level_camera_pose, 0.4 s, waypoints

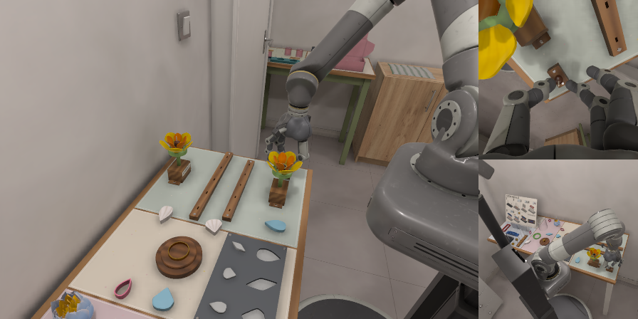R 196 539 789, 0 100 0, -62 0 78, 18, tips 0 -17 176, 30 60 178, 0 25 178, -30 60 178. Camera 602, 3 57 82, 100 -5 0
R549635447500600500438500578018t500500500i500500500m500500500r500500500

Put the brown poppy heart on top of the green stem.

R549635447500600500438500578000t500508498m500486496r500499500
